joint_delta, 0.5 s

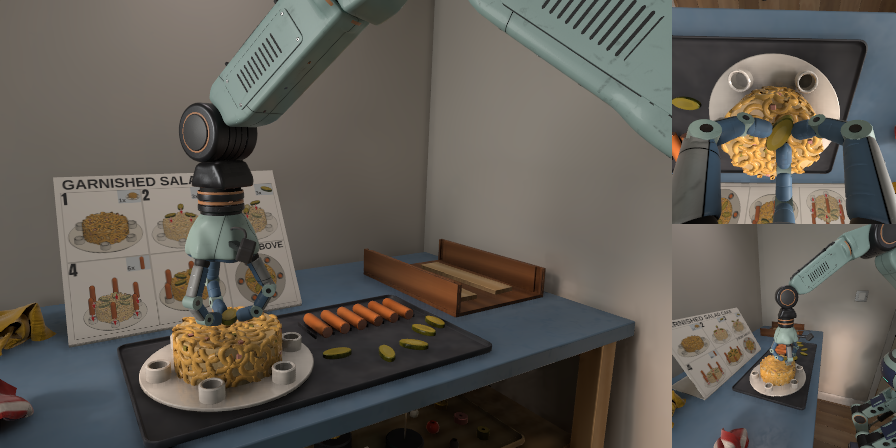R joints -24 38 82 -3 53 -35, 511 235 97, -1 0 -100, 49 87 0, 23, tips 0 -23 132, 16 8 132, -15 9 132. Torso joints 270. Base. Camera -111 423 352, 85 -49 -19, -50 -87 1

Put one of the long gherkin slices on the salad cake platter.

R492519479498502499485t500503499i498498499m501499499
